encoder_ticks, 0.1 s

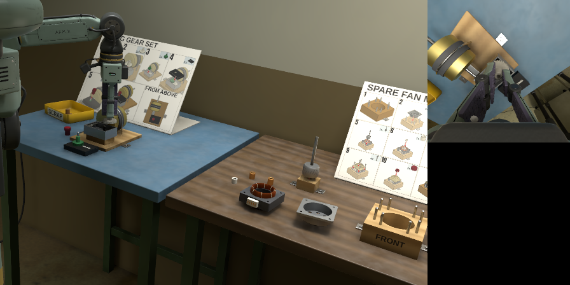R joints -62 105 75 108 -109 -99 -4, 673 40 109, 1 0 -100, -72 -69 -1, 11. Torso joints 584. Base. Camera -435 -844 554, 84 41 -34, 47 -88 10
1342,3244,2897,3281,809,922,2005,11,584,0,0,2048

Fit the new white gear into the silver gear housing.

1319,3234,2895,3298,811,918,2013,0,584,0,0,2048
